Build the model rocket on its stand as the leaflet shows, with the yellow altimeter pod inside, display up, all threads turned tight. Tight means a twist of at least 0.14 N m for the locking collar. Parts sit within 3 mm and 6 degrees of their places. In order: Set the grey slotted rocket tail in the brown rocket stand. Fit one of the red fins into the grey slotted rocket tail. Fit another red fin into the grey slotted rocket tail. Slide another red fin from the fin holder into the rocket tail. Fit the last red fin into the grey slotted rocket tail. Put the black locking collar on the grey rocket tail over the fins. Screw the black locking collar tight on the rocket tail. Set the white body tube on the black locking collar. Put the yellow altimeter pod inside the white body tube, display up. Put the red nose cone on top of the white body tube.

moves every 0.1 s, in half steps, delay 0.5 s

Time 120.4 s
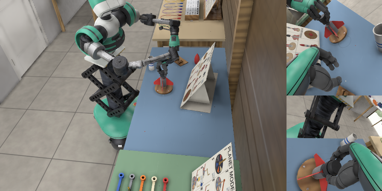C542 R508765599501600500441500581035t514521625i524570625m506571625r490542556l478542551e445719568 L530767663500600500517500598023t515472624i524434625m506434625r490460566l478461560e493738754

R500502500500554500500
R500502500500578500500
R498502499500596500500e424520444
R498502499503604500500
R498502499503606500500
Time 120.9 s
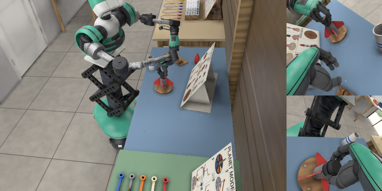C542 R508766599501600500447500585034t514521624i524570625m506571625r490543556l478542551e444720567 L530767663500600500517500598023t515472624i524434625m506434625r490460566l478461560e493738754

R500502500501606498500e419502458
R500502500501604498500
R498502499503602500500
R498502499503602500500e459514491
R498502499501602498500
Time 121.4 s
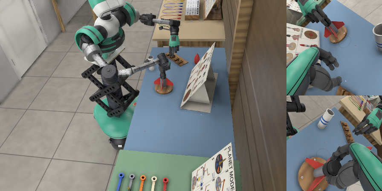C542 R508767599500600499529501596034t514521624i524570626m506571625r490543556l478542551e425725554 L530767663500600500517500598023t515472624i524434625m506434625r490460566l478461560e493738754

R498502499501604498500
R500502500501606498500
R500502500500606500500
R500502500500606500500e562526541
R500502500500606500500t503517496i498491498
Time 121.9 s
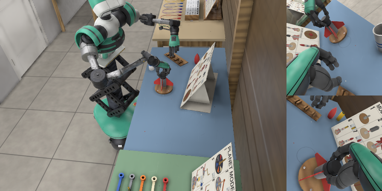C542 R508767599500600500595500532034t514522624i524571626m506572625r490543556l478542551e413726550 L530767663500600500517500598023t515472624i524434625m506434625r490460566l478461560e493738754

R498502499500606500500e577522557
R499502502502604501500e578508560
R499502504500588503500e577450532
R498502503499570502500e569400508
R497502500499562502500e559394508
